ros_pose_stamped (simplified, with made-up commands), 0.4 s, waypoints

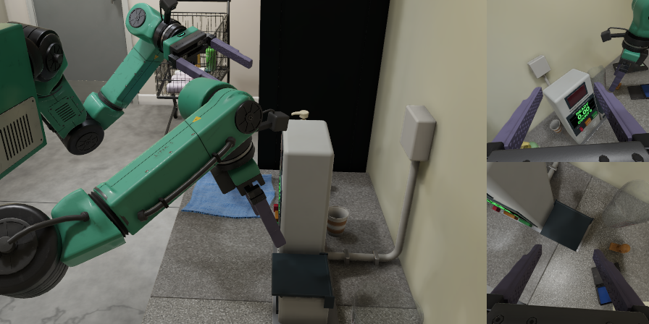R 525 78 201, 34 19 -92, 50 -87 0, 80. L 417 293 376, 87 -42 -27, -48 -85 -22, 80. Camera 611 -538 638, -18 87 -47, 98 20 0
right_pose: {position: {x: 0.5252, y: 0.0778, z: 0.2006}, orientation: {x: -0.947, y: -0.252, z: -0.192, w: 0.051}}
right_gripper: {position: 0.0800}
left_pose: {position: {x: 0.4167, y: 0.2932, z: 0.3758}, orientation: {x: 0.750, y: -0.266, z: 0.602, w: 0.068}}
left_gripper: {position: 0.0800}

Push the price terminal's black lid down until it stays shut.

finished: true
